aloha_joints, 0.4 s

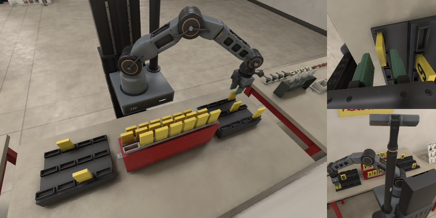R joints -62 45 73 0 61 -26, 325 495 94, 0 0 -100, 100 -3 0, 32. Torso joints 473. Base. Camera 730 -173 658, -57 32 -76, 42 91 6
[-1.078, 0.792, 1.278, -0.001, 1.068, -0.458, 0.34, 0.473, 0.000, 0.000, 0.000]

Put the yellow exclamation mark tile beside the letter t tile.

[-1.077, 0.830, 1.294, -0.001, 1.013, -0.459, 0.16, 0.473, 0.000, 0.000, 0.000]
